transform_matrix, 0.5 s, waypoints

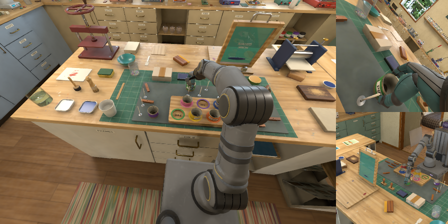R 595 87 57, 0 0 -100, 96 26 0, 52, tips 13 7 104, 18 71 105, 3 71 105. Base. Head 6 54. Camera 12 166 572, 58 6 -81, 10 -99 0
matrix: -0.262 0.965 0.000 0.595 0.965 0.262 0.002 0.087 0.002 0.001 -1.000 0.057; gripper: 0.052; thumb: 0.013 0.007 0.104; index: 0.018 0.071 0.105; middle: 0.003 0.071 0.105
base: 0.000 0.000 0.000
head: 0.102 0.950

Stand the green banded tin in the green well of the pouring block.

matrix: -0.263 0.965 0.011 0.547 0.964 0.263 -0.044 0.103 -0.045 -0.001 -0.999 0.142; gripper: 0.037; thumb: 0.013 0.010 0.104; index: 0.017 0.069 0.105; middle: 0.003 0.070 0.105
